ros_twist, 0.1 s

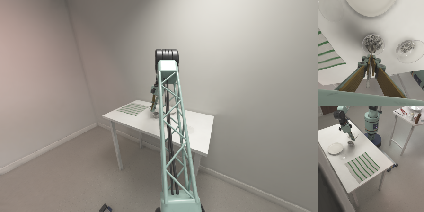R 568 -708 1011, 12 27 -96, -91 41 0, 6. Base. Camera 25 129 1474, 45 -80 -39, -87 -49 0

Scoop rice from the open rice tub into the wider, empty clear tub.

twist: {linear: {x: 0.011, y: 0.010, z: -0.027}, angular: {x: -0.68, y: 0.31, z: -0.01}}
gripper: {position: 0.000}
cmd_vel: {linear: {x: 0.000, y: 0.000}, angular: {z: 0.00}}
